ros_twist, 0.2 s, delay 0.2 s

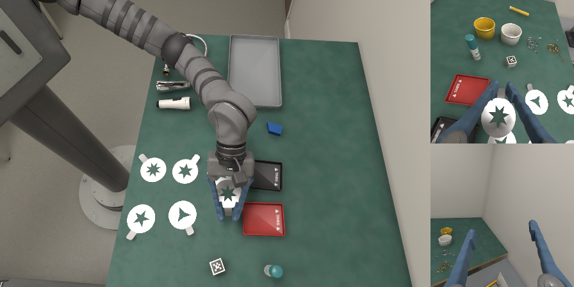R 395 -538 440, 98 -17 -7, -13 -90 41, 124. L 689 7 79, 31 -57 -76, -89 -46 -2, 16. Camera 714 -104 716, -21 37 -91, 87 49 0

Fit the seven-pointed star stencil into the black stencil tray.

right_twist: {linear: {x: 0.000, y: 0.000, z: 0.000}, angular: {x: 0.00, y: 0.00, z: 0.00}}
right_gripper: {position: 0.124}
left_twist: {linear: {x: 0.038, y: 0.089, z: 0.012}, angular: {x: -0.02, y: -0.01, z: 0.72}}
left_gripper: {position: 0.011}
